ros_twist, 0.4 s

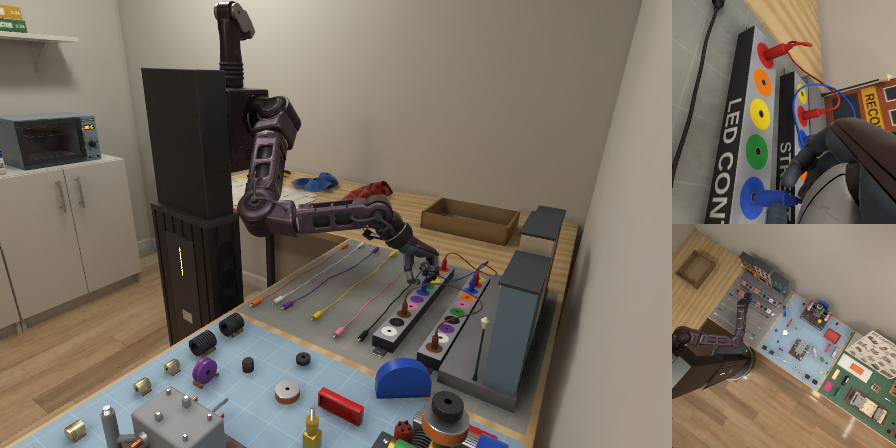R 45 -636 48, -20 -36 -91, 87 -50 1, 8, tips 15 25 91, 15 54 92, 6 37 61, -8 33 53, -18 33 49. Base. Camera -732 -964 490, 75 56 -35, 61 -79 3

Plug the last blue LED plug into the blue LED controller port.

twist: {linear: {x: 0.001, y: 0.001, z: 0.010}, angular: {x: 0.44, y: -0.26, z: -0.19}}
gripper: {position: 0.007}
thumb: {thumb_x: 0.000, thumb_y: 0.000, thumb_z: 0.000}
index: {index_x: 0.000, index_y: 0.000, index_z: 0.000}
middle: {middle_x: 0.000, middle_y: 0.000, middle_z: 0.003}
ring: {ring_x: -0.001, ring_y: 0.003, ring_z: 0.002}
little: {little_x: 0.000, little_y: 0.000, little_z: 0.000}
cmd_vel: {linear: {x: 0.000, y: 0.000}, angular: {z: 0.000}}
